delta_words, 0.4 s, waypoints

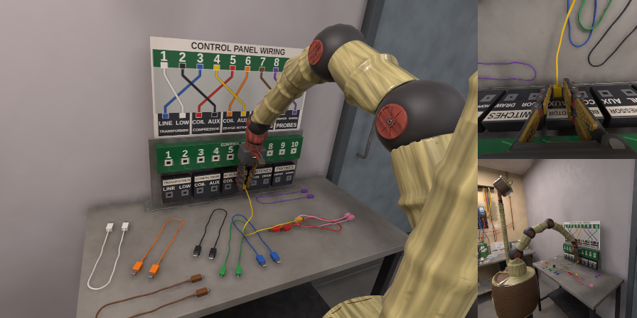R 65 523 960, -9 98 20, -92 0 -40, 27. Base. Camera 612, 3 40 92, 100 -8 0

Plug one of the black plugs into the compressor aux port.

R right 2 up 18 near 22 ccw 5 B500500500
